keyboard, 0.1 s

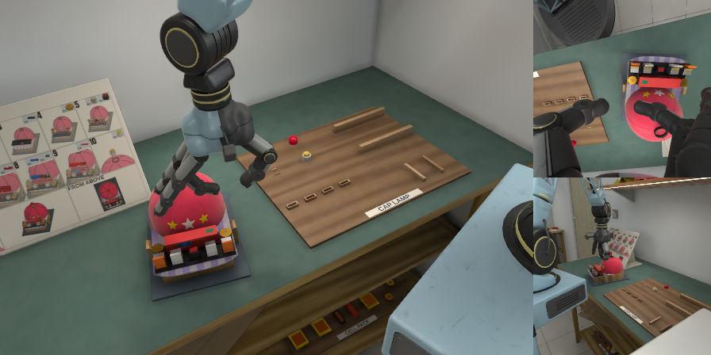R -97 493 564, 3 100 -2, -97 3 -24, 37, tips 0 -32 157, 30 125 157, 0 28 160, -30 122 159. Camera 656, -4 64 77, 100 6 0

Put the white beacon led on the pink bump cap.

> d23 f4 w19 x7 thumb 0 2 0 middle 0 -2 0
